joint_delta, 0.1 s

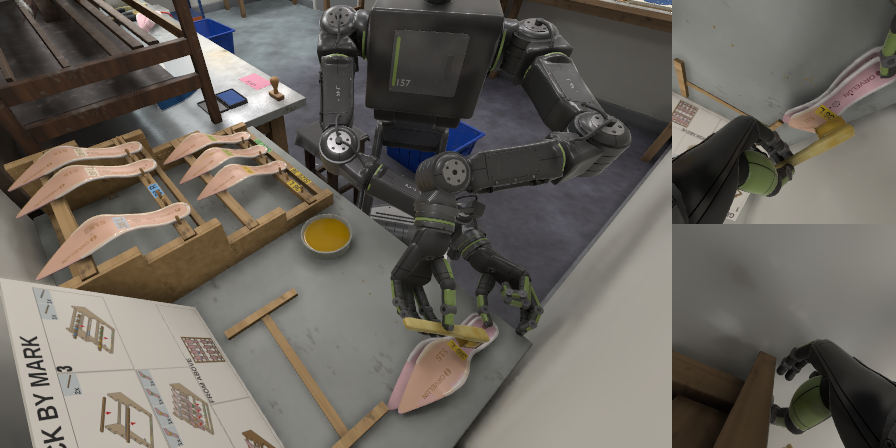R joints 61 -7 -94 64 -29 -38 21, 597 214 818, 98 -2 -21, 3 100 7, 40, tips 14 19 124, 23 74 126, 6 75 125, -10 40 66, -22 39 60. L joints 82 17 -83 80 -146 70 114, 683 82 931, 89 43 -17, -12 57 81, 4, tips 15 -41 122, 21 -58 126, 4 -61 125, -14 -60 122, -28 -65 110. Torso joints 331. Base. Camera 924 -16 1387, -65 -16 -75, -23 97 -1

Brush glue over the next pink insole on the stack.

R495500501495494504510501t512500501m500500500r500500500l500500500 L490499515510461543589496t504482492i499514495m499499500r500502499l500500500 B500500500
